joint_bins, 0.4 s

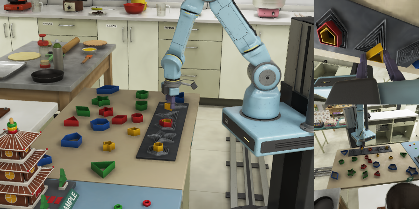R joints 15 30 -9 134 11 20 -48, 397 -138 867, 1 1 -100, 8 -100 0, 33. Torso joints 511. Base. Camera 919 1495 1527, -25 -90 -36, -96 27 0

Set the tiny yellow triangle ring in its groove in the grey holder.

129 130 130 129 129 125 128 105 128 128 128 128
